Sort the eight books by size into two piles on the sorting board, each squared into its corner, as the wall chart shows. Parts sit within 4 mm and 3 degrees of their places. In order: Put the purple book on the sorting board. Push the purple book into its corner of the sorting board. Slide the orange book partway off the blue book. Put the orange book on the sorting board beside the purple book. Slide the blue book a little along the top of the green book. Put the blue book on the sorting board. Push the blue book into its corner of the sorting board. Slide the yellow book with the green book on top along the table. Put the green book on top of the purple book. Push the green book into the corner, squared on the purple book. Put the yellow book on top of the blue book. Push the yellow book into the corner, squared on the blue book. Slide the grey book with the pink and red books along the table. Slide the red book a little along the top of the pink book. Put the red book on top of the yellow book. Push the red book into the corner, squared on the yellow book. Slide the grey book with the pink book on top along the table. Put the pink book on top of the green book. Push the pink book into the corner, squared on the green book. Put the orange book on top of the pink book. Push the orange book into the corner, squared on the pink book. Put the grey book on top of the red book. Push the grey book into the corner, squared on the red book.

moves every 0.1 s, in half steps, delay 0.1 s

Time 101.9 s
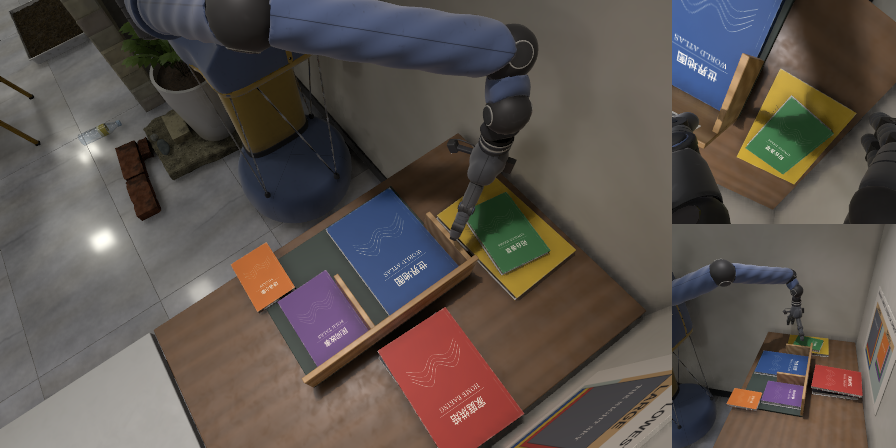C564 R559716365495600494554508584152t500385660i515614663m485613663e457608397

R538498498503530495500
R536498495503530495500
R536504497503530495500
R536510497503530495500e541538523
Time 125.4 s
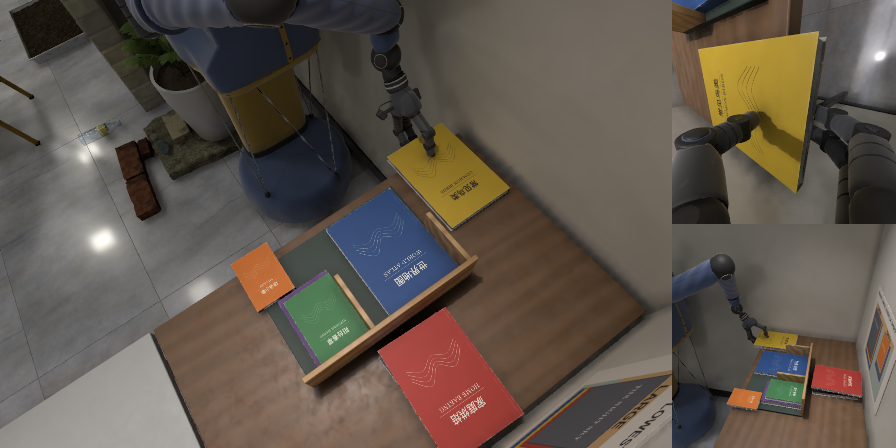C564 R536746420534579449457562566062t500457677i515542678m485542678e459603402

R502496499
R501498502
Rt500505500i500495500m500495500
hold
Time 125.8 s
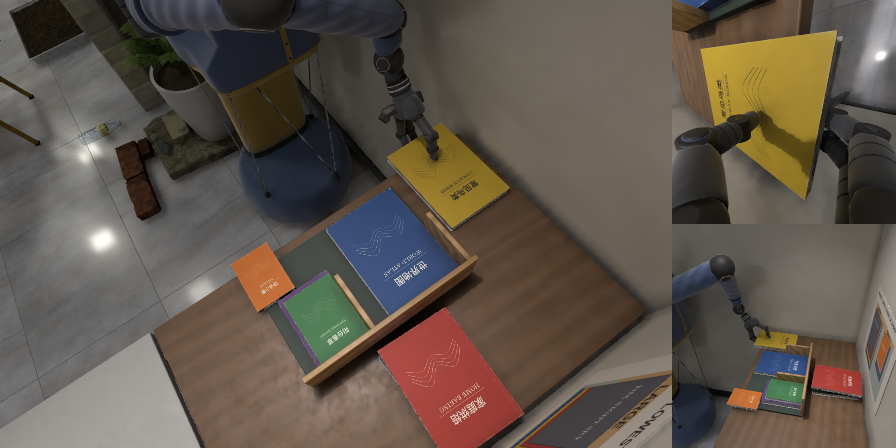C564 R537746419534579449456562566061t500457677i515541678m485541678e459603402

Rt500505500i500495500m500495500
Rt500506500i500501500m500500499
Rt500506500i500501500m500501500
Rt500506500
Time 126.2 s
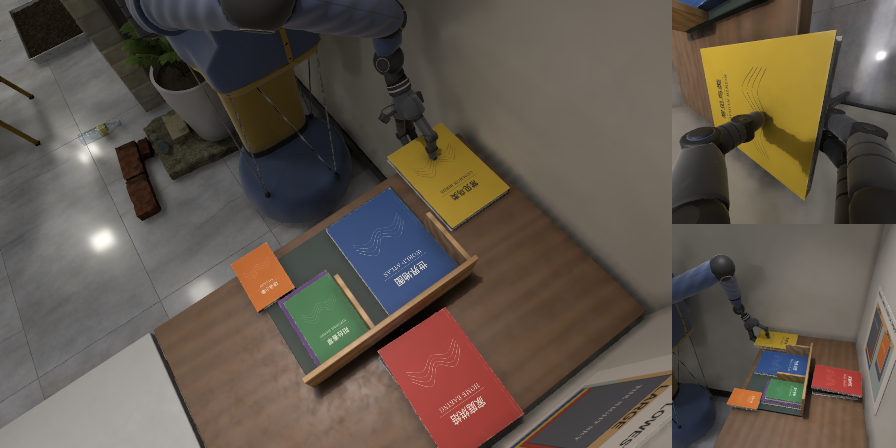C564 R537746419534579449457562566052t500465677i515540678m485539678e459604402

Rt500506500
Rt500502500
Rt500507498i500494499m500494499
Rt500515494i500486497m500486497
Rt500524491i500480495m500479495
hold
